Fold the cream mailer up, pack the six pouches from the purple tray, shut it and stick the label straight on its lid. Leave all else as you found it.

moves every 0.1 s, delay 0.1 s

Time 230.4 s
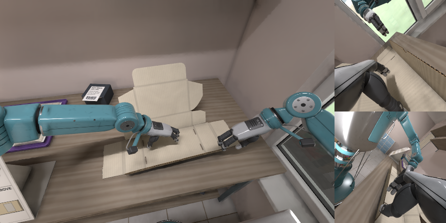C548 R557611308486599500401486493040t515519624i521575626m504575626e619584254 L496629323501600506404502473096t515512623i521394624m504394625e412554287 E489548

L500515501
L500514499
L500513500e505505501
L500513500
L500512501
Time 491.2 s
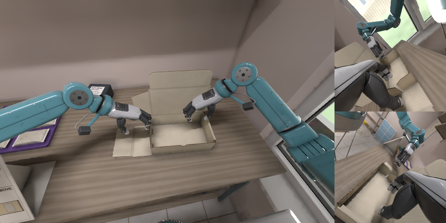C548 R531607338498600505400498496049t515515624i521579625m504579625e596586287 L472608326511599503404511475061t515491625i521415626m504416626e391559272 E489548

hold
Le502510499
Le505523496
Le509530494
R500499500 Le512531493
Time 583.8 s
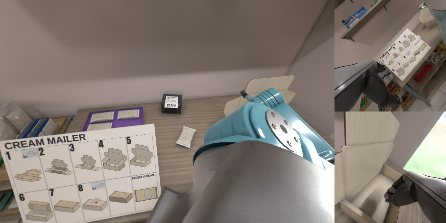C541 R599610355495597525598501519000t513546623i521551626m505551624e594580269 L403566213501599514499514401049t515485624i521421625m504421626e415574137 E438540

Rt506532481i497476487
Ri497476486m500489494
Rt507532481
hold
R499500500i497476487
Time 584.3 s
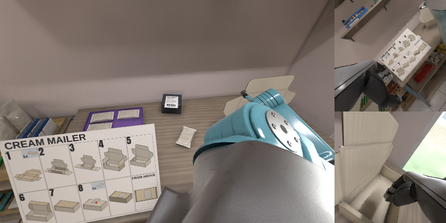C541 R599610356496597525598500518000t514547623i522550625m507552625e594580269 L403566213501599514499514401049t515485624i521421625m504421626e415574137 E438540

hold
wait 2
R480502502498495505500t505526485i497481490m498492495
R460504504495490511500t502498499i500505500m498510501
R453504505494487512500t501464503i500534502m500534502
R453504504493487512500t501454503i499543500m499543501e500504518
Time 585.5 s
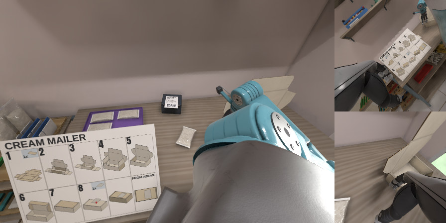C541 R561613359460592502581534548083t515498625i521596625m504596625e592585283 L403566213501599514499514401049t515485624i521421625m504421626e415574137 E438540

R459498509496484508500e499496528
R461496510497483507500e503488529
R463495510498482506500e500489529
R466495510499482505500e496494527
R470495509499482504500
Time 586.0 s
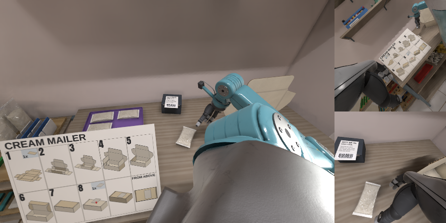C541 R539611363451585482557547567084t515497625i521597625m504596625e591582298 L403566213501599514499514401049t515485624i521421625m504421626e415574137 E438540

R477496508500482503500
R483498507502481502500
R491500505504482502500
R497502503504482501500
R502504502505482500500
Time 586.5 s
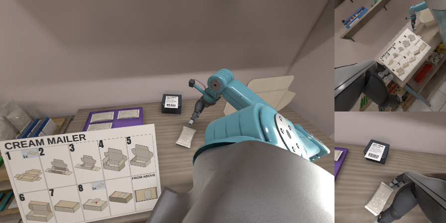C541 R530610366457584468529547584084t515497625i521597625m504596625e589580307 L403566213501599514499514401049t515485624i521421625m504421626e415574137 E438540

R503506501506482499500e500505493
R503507500507483499500
R501506500507483500500
R499506500507483500500
R498507500507483499500
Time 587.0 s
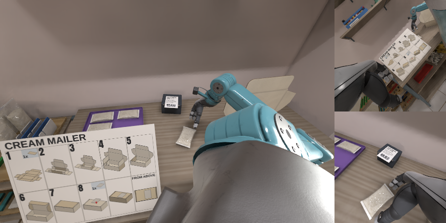C541 R531613366469589466500536593084t515497625i521597625m504596625e590581304 L403566213501599514499514401049t515485624i521421625m504421626e415574137 E438540

R498507500507483499500
R497507500507483500500
R497507499507483500500
R496507499507482500500
R496507499507482500500
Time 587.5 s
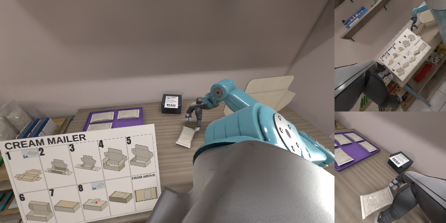C541 R530617366481593470469524592084t515497625i521597625m504596625e590582302 L403566213501599514499514401049t515485624i521421625m504421626e415574137 E438540

R496507499507483500500
R495507499507483500500
R495507499507483500500
R496507499507483500500
R496507499507483500500
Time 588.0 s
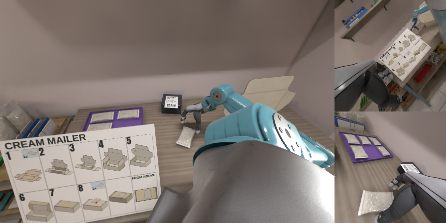C541 R528621366490597477441512580084t515497625i521597625m504596625e590582301 L403566213501599514499514401049t515485624i521421625m504421626e415574137 E438540

R495507499507483500500
R495507499507483500500
R496507499507482500500
R496507499507482500500
R496508498507483500500
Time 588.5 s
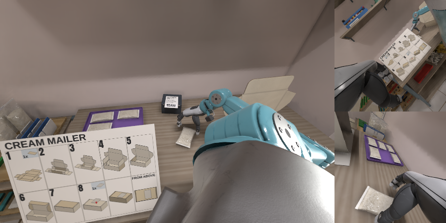C541 R526625366496599488418503557084t515497625i521597625m504596625e590582302 L403566213501599514499514401049t515485624i521421625m504421626e415574137 E438540

R496507499507484500500
R498504499504490500500
R499501500
hold
R500500500
hold
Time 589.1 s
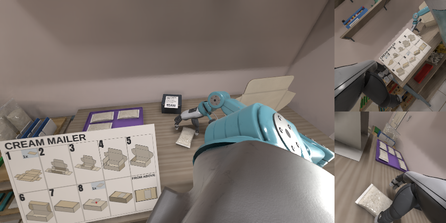C541 R525627366498600495409500541084t515497625i521597625m504596625e590582303 L403566213501599514499514401049t515485624i521421625m504421626e415574137 E438540

hold
hold
R501500500
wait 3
R501512500
R502523500501499500500
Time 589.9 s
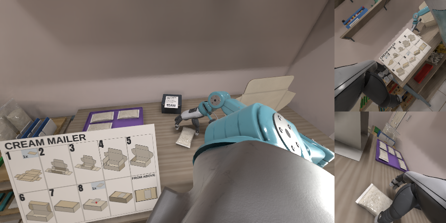C541 R525628366498600495409500541084t515497625i521597625m504596625e590582302 L403566213501599514499514401049t515485624i521421625m504421626e415574137 E438540

R501526500
R500522500
R500513500
hold
hold
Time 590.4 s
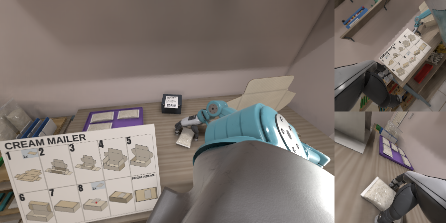C541 R526638366498600496409499541084t515497625i521597625m504596625e588586301 L403566213501599514499514401049t515485624i521421625m504421626e415574137 E438540

hold
Rt500504500i500493501m500495500
hold
Rt500504500i500494500m500495500
Rt500504500i500496500m500495500
Rt500504500i500496500m500495500
Rt500504500i500495500m500495500
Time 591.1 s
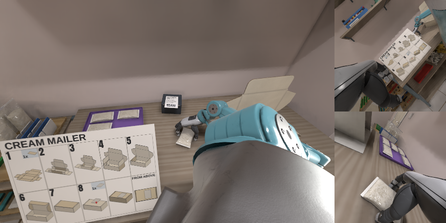C541 R526638366498600496409499541073t515502625i521589625m504590625e588586301 L403566213501599514499514401049t515485624i521421625m504421626e415574137 E438540

Rt500499500i500501500m500495500
Rt500507500i500497500m500498499
Rt501524499i500487500m500494499
Rt502539495i499477498m500489498
Rt503540493i499475497m500487498
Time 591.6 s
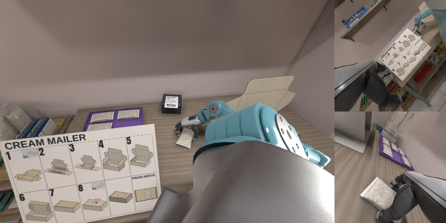C541 R526638366498600496409500541066t515505625i521587626m504587625e588586301 L403566213501599514499514401049t515485624i521421625m504421626e415574137 E438540

Rt503540492i499472495m500484497
hold
Ri499472496
Rt503541492i499474496m500487498
hold
hold
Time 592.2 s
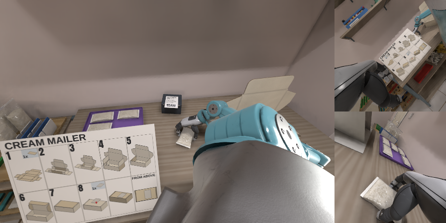C541 R526638366498600496409499541064t515506625i521585625m504585625e588586301 L403566213501599514499514401049t515485624i521421625m504421626e415574137 E438540

hold
R500497500
R500492500
R500485500
R500479500
R500475500
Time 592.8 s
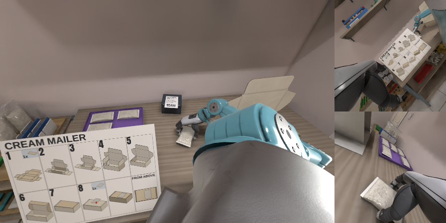C541 R526635366498600496409499541064t515506625i521585625m504585625e589584301 L403566213501599514499514401049t515485624i521421625m504421626e415574137 E438540

R499472500
R500478500
R500489500
hold
hold
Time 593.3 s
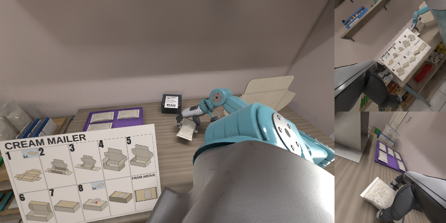C541 R526624366498600496409499541064t515506625i520585625m504585625e591581303 L403566213501599514499514401049t515485624i521421625m504421626e415574137 E438540

hold
R503498501497508500500
R506495502495515501500
R507494502495518501500
R507495502495518501500
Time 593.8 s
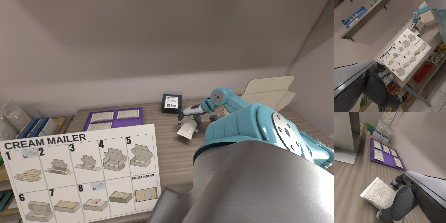C541 R527623366496600492415501553064t515506625i520585625m504585625e591581302 L403566213501599514499514401049t515485624i521421625m504421626e415574137 E438540

R507495502495518501500
R508494502496518501500
R507494502496518501500
R507494502495517502500t502541492
R507494502495517502500
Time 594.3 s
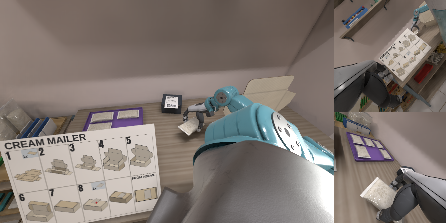C541 R531620367490598485438505578064t515506625i520585625m504585625e591582298 L403566213501599514499514401049t515485624i521421625m504421626e415574137 E438540

R507495502495518501500
R507495502495518500500
R507495501495518500500
R507495501495518501500
R506496501495518501500
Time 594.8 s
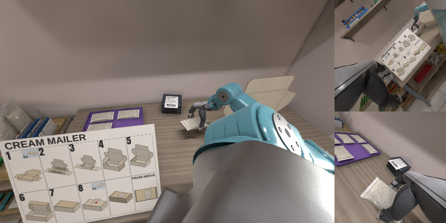C541 R534617368482597481467512594064t514506625i520585625m504585625e591583296 L403566213501599514499514401049t515485624i521421625m504421626e415574137 E438540

R506496501495518500500
R506496500495518500500
R506497499496517500500
R506498499495517499500
R506498498495518498500
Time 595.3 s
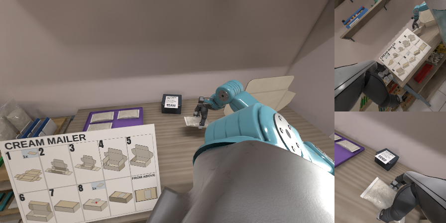C541 R537615368475595480499521598064t514506625i520585625m504585625e590584296 L403566213501599514499514401049t515485624i521421625m504421626e415574137 E438540

R505498498495518498500e500498505
R505499496495518498500
R506500494495517497500
R508499492495517496500
R510499491495517496500
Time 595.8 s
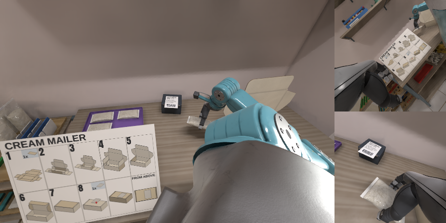C541 R541615366472594480532529590064t514506625i521585625m504585625e590584298 L403566213501599514499514401049t515485624i521421625m504421626e415574137 E438540

R513498488494517496500
R517498486494517496500e503497497
R520497483494517495500e511487494
R523497482495517494500e512485492
R529497484496517494500e509489488
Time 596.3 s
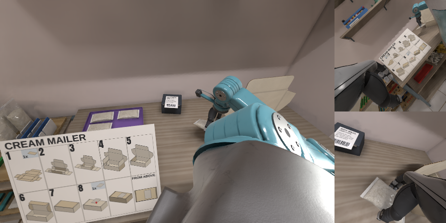C541 R549613358473594479561534571064t514506625i520585625m504585625e592582296 L403566213501599514499514401049t515485624i521421625m504421626e415574137 E438540

R534497487498517493500e507493485
R539497493500517492500e507494484
R542497498502516492500e506494484
R546498502504515492500e505493484
R549498506506515491500e504496484
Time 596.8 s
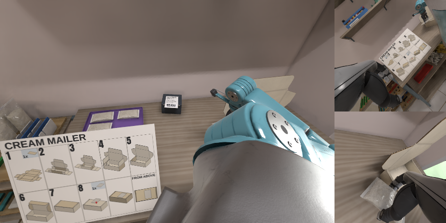C541 R570612354479597487584524548064t514506625i520585625m504585625e596578288 L403566213501599514499514401049t515485624i521421625m504421626e415574137 E438540

R550498508507515490500t504540492e501500488
R549498508507514490500
R549498509507514490500
R546498509507513490500
R529499506505508494500
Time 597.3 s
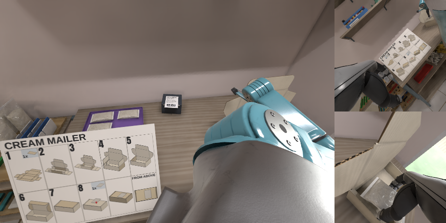C541 R597611358495600502597504525063t514506624i520585625m504585625e597576282 L403566213501599514499514401049t515485624i521421625m504421626e415574137 E438540

hold
R501500501501501499500
R499500500
hold
R500502501
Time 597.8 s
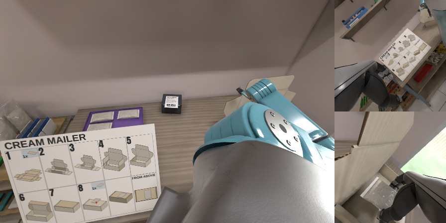C541 R602611359499600506598500520063t514507624i520585625m504584625e597576282 L403566213501599514499514401049t515485624i521421625m504421626e415574137 E438540

R505514508
R508527514500501500500
R506535511e494510506
R502536505e495509500
R500535501
